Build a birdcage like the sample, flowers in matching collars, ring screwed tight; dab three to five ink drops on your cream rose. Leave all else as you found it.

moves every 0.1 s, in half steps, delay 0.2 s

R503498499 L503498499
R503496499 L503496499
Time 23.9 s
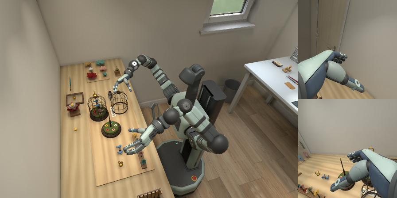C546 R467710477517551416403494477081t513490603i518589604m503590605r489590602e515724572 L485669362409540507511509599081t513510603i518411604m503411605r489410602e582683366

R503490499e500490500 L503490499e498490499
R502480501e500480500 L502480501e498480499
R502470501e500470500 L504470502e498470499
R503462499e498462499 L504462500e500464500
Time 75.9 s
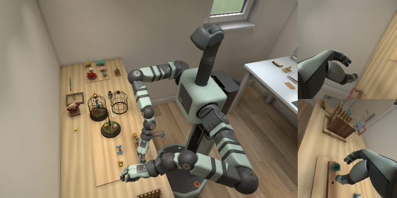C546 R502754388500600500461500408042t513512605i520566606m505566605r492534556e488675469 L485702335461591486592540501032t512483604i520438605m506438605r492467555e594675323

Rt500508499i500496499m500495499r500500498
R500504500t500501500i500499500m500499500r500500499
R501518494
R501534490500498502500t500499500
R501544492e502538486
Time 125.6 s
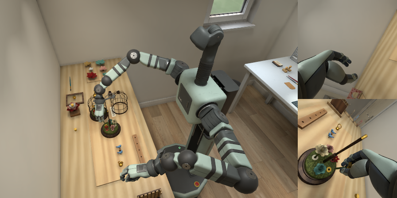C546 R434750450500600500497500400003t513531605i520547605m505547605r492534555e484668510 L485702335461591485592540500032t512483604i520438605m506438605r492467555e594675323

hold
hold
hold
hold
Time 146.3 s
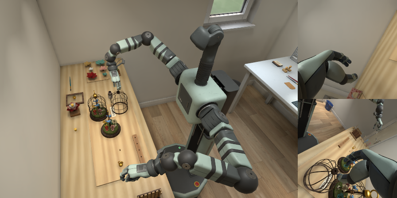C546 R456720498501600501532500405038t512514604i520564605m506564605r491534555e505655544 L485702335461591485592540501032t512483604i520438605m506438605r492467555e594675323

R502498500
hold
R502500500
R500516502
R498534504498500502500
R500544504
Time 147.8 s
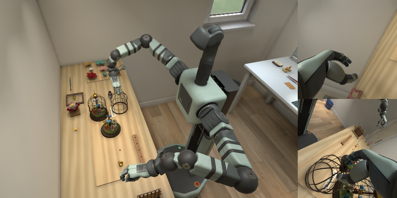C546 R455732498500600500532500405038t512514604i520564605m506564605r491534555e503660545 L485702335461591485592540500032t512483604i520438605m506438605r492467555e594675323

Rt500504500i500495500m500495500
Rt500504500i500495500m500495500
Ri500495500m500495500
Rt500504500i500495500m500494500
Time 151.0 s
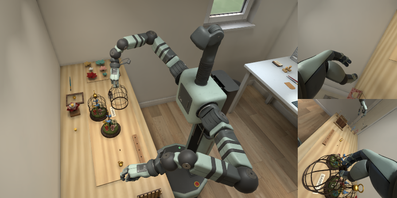C546 R456705486498600500492500400014t512524604i520549605m505551605r491537547e510656550 L485702335461591485592540500032t512483604i520438605m506438605r492467555e594675323

R482418447500548502500
R478420451500546502500
R472426450500542502500
R473444440500530502500
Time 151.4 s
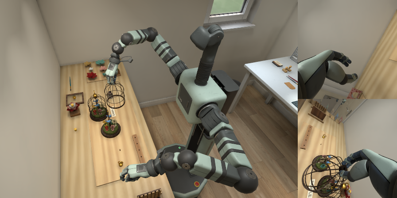C546 R453688473496600501457499410014t512524604i520549605m505551605r491537547e510647544 L485702335461591485592540501032t512483604i520438605m506438605r492467555e594675323

R476464431500518502500
R480490431500508502500e472486436
R486514438
R492540453
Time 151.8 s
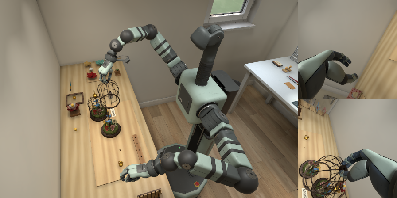C546 R447676460495600502437499422014t512524604i520549605m505551605r491537547e507637530 L485702335461591485592540501032t512483604i520438605m506438605r492467555e594675323

R496554467
R500564484
R501566494
R502564500
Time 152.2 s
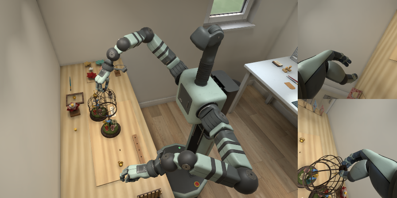C546 R445683448495600502437498423014t512524604i520549605m505551605r491537547e502638522 L485702335461591486592540501032t512483604i520438605m506438605r492467555e594675323

R504558500
R504542502
R502526502
R502510502
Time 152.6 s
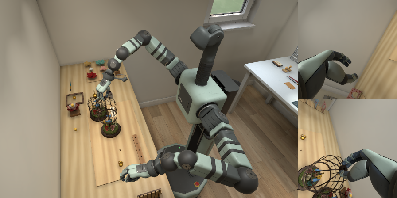C546 R444697447495600502437498423014t512524604i520549605m505551605r491537547e498644524 L485702335461591486592540501032t512483604i520438605m506438605r492467555e594675323

R504502502
hold
hold
hold
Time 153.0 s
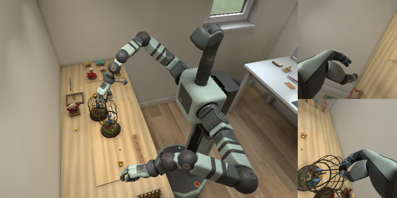C546 R444701447495600502437498423014t512524604i520549605m505551605r491537547e498645524 L485702335461591486592540501032t512483604i520438605m506438605r492467555e594675323

hold
R501498504
hold
hold
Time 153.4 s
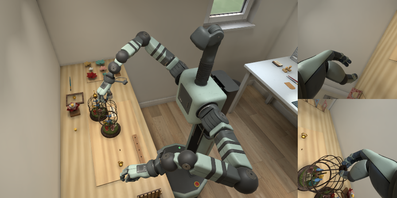C546 R444701447495600502437498423014t512524604i520549605m505551605r491537547e498645524 L485702335461591486592540501032t512483604i520438605m506438605r492467555e594675323

hold
R504504502500502500500
R506512503500504500500
R506522501498504500500
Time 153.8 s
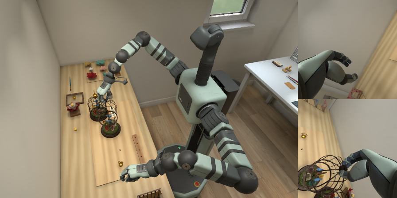C546 R444701447495600502437498423014t512524604i520549605m505551605r491537547e498645524 L485702335461591486592540501032t512483604i520438605m506438605r492467555e594675323

R506528501
R506534503500502500500
R503536504e488522501
R502536502
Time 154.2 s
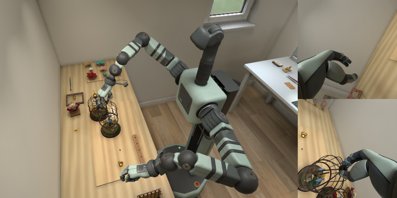C546 R445706447495600501435498424014t512524604i520549605m505551605r491537547e497647525 L485702335461591486592540501032t512483604i520438605m506438605r492467555e594675323

R502538502
R504536502 L502498502
R504530502
R502520502
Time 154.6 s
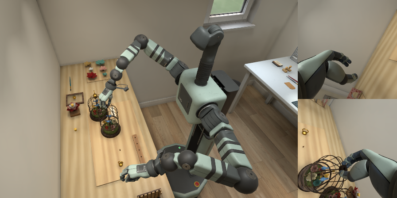C546 R445714447495600502434498425014t512524604i520549605m505551605r491537547e495651525 L485702335461591486592540501032t512483604i520438605m506438605r492467555e594675323

R502512502
R502504502
hold
hold
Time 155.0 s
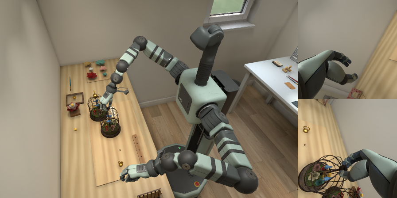C546 R445720447495600502434498424014t512524604i520549605m505551605r491537547e494653525 L485702335461591486592540501032t512483604i520438605m506438605r492467555e594675323

R502502500
R502506500t502517495m500492497
R502508500
R502506500
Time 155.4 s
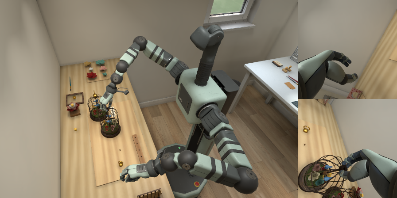C546 R445720447495600502435498424014t512524604i520549605m505551605r491537547e493654525 L485702335461591486592540501032t512483604i520438605m506438605r492467555e594675323

R502506502
R502508502
R502512502
R502514502
